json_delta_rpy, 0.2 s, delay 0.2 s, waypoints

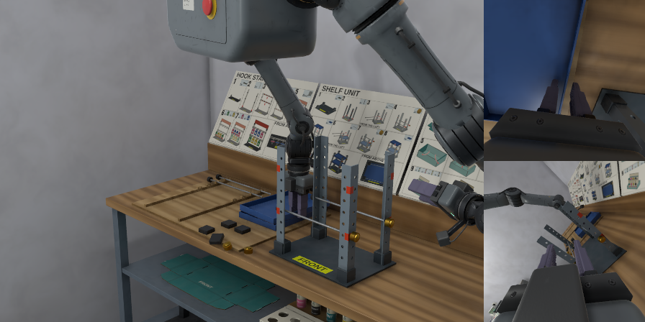R 425 -67 266, -5 100 -1, 77 3 -63, 38. L 430 443 45, 0 0 -100, 18 -98 0, 26. Base. Camera -593 -1095 754, 46 84 -28, 88 -48 -1

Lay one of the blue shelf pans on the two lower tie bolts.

{"right": {"rotation": {"roll": 0.0, "pitch": -0.7, "yaw": 0.1}}, "left": {"position": {"x": -0.1, "y": -0.1, "z": -0.1}, "grip": 0.00}, "base": {"forward": -0.3, "left": -0.1, "turn_left": 0.0}}
